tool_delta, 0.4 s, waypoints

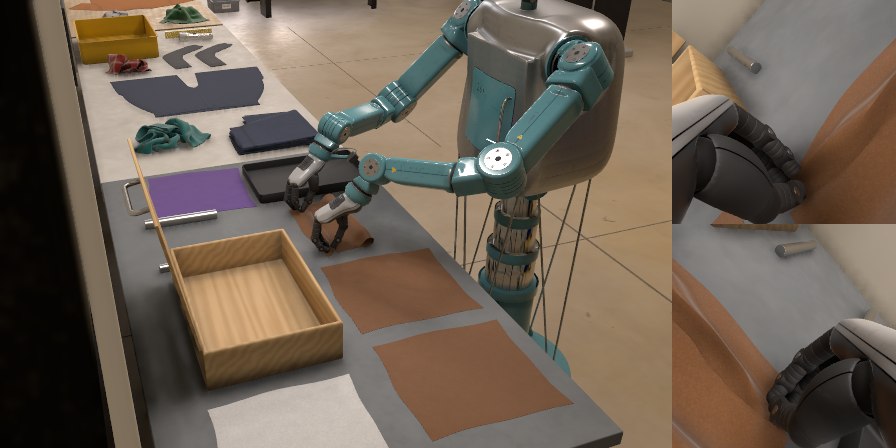R -86 874 1667, -1 100 0, -85 -1 -53, 0, tips 16 48 118, 20 54 122, 4 56 122. L -14 873 1472, -1 100 0, 98 1 22, 2, tips 16 -41 122, 21 -56 124, 5 -58 124. Base. Camera 1736, 0 48 87, 100 0 0

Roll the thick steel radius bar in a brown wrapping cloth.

R500498500t503517492i500486494m501493498 L499504502500500500498t503475488i499517493m500509497 B500500500
